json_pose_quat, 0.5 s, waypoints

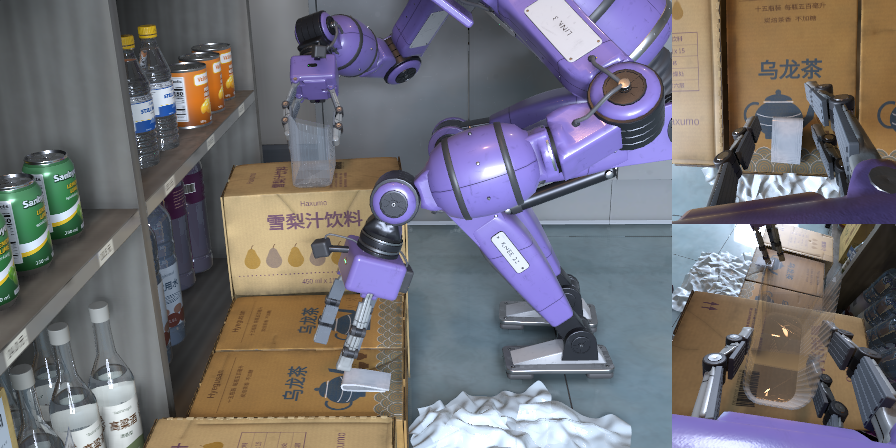R 471 62 479, -4 72 -69, 100 6 0, 73. L 371 501 271, 35 9 -93, 26 -97 0, 62. Camera 197 1631 916, 14 -92 -36, -99 -13 -6
{"right": {"position": [0.471, 0.062, 0.479], "rotation": [0.285, -0.631, -0.670, -0.267], "gripper": 0.073}, "left": {"position": [0.371, 0.501, 0.271], "rotation": [0.023, -0.975, -0.127, -0.181], "gripper": 0.062}}

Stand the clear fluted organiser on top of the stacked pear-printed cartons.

{"right": {"position": [0.471, 0.062, 0.478], "gripper": 0.111}, "left": {"position": [0.378, 0.502, 0.245], "rotation": [0.005, -0.991, -0.129, -0.041]}}
